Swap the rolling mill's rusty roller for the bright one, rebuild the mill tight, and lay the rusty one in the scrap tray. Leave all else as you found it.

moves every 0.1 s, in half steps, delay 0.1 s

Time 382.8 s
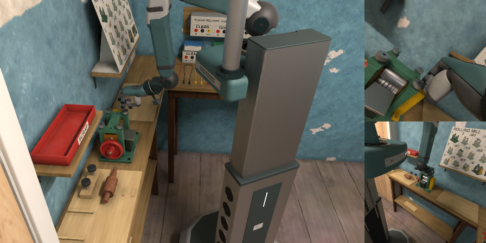C535 R445676526461592506409461513000t521544580i516553626m506543575e487551524

R540502478500496500500i501493498
R526500454500490500500i501493498
R498500451500488500500i501495498
R467500465500492500500i500499500
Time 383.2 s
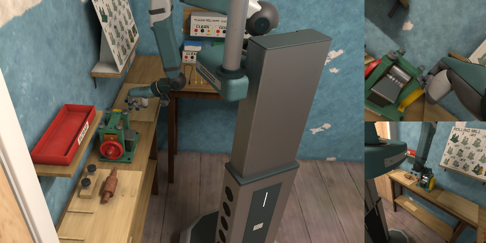C535 R452676522461592505409461511000t521544580i517547624m506543575e486552521

R456500488i500502501
R464500511500502500500
R479500522500504500500
R492498527500506500500
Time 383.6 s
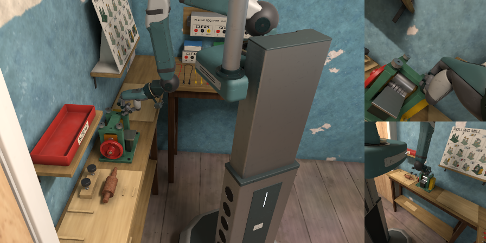C535 R445677518461592503408461508000t521544580i518547624m506543575e486551519

R503500528500506500500
R511500526500506500500
R518500522500506500500i500497499
R527500516
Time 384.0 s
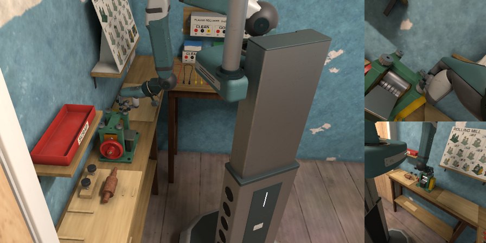C535 R443677524461592505409461512000t521544580i517552626m506543575e486551522

R535502508i500494498
R541502498
R540502478500496498500
R526500454500490500500i501494498
